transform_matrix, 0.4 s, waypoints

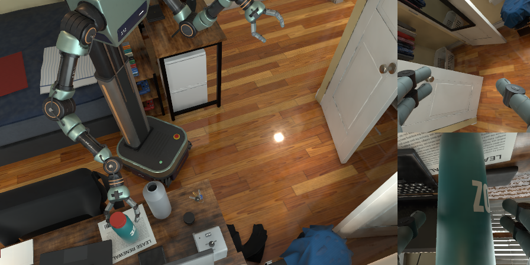R 407 -679 133, 49 -66 -57, 80 60 0, 94, tips 0 -57 146, 12 55 147, -12 54 146. L 683 223 512, 78 -2 -63, -56 -48 -68, 79, tips 0 49 145, 12 -48 147, -12 -48 147. Camera 910 -867 1352, -28 48 -83, 90 44 -5
right matrix: -0.347 0.800 0.489 0.407 0.457 0.600 -0.657 -0.679 -0.819 -0.005 -0.574 0.133; gripper: 0.094; thumb: 0.000 -0.057 0.146; index: 0.012 0.055 0.147; middle: -0.012 0.054 0.146
left matrix: 0.282 -0.561 0.778 0.683 -0.879 -0.476 -0.025 0.223 0.384 -0.677 -0.628 0.512; gripper: 0.079; thumb: 0.000 0.049 0.145; index: 0.012 -0.048 0.147; middle: -0.012 -0.048 0.147

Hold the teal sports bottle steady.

right matrix: -0.348 0.800 0.489 0.415 0.457 0.600 -0.656 -0.691 -0.818 -0.005 -0.574 0.130; gripper: 0.087; thumb: 0.000 -0.054 0.146; index: 0.012 0.051 0.147; middle: -0.012 0.049 0.147
left matrix: 0.282 -0.561 0.778 0.682 -0.879 -0.476 -0.025 0.223 0.385 -0.677 -0.627 0.512; gripper: 0.080
